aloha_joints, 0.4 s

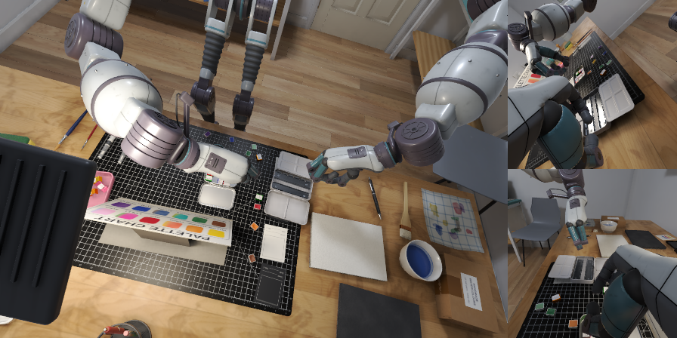R joints 72 14 -49 88 82 -78 -14, 632 165 82, -46 19 -87, 27 96 7, 6, tips 24 39 133, 26 77 135, 9 54 93. L joints 98 82 -93 105 123 -45 -87, 592 412 54, 21 -4 -98, -10 99 -7, 10, tips 24 -37 133, 26 -80 136, 9 -55 93. Torso joints 422. Base. Camera 948 177 654, -49 5 -87, -21 96 17
[1.710, 1.432, -1.621, 1.838, 2.153, -0.779, -1.527, 0.08, 0.024, -0.037, 0.133, 0.026, -0.080, 0.136, 0.009, -0.055, 0.093, 1.263, 0.242, -0.848, 1.531, 1.426, -1.368, -0.243, 0.05, 0.024, 0.039, 0.133, 0.026, 0.077, 0.135, 0.009, 0.054, 0.093, 0.422, 0.000, 0.000, 0.000]

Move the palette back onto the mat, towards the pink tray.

[1.711, 1.432, -1.621, 1.840, 2.152, -0.779, -1.525, 0.08, 0.024, -0.037, 0.133, 0.026, -0.079, 0.136, 0.009, -0.055, 0.092, 1.309, 0.145, -0.965, 1.499, 1.270, -1.288, -0.365, 0.05, 0.024, 0.039, 0.133, 0.026, 0.077, 0.136, 0.009, 0.054, 0.093, 0.422, 0.000, 0.000, 0.000]
